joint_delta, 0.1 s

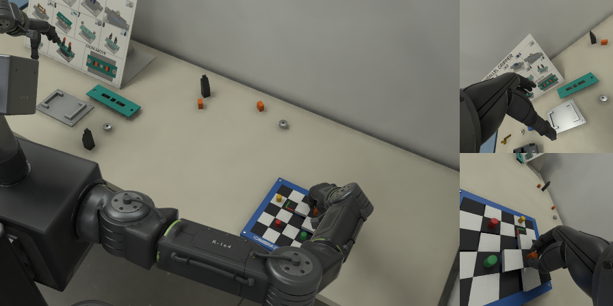R joints 74 96 -94 90 131 -46 -71, 416 -507 46, 8 -1 -100, 74 67 6, 6, tips 13 30 104, 20 49 105, 6 47 105, -9 36 47, -18 35 43. L joints 104 69 -83 118 76 -81 50, 497 274 257, 0 0 -100, -100 0 0, 81, tips 13 10 103, 18 -89 104, 3 -90 105, -11 -90 102, -24 -88 86. Torso joints 656. Base. Camera -346 -572 1110, 61 24 -75, 37 -93 0

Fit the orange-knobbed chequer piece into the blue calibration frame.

R497502499508490514514494t500514495i499492497m500494497r500500500l500500500 B500500500
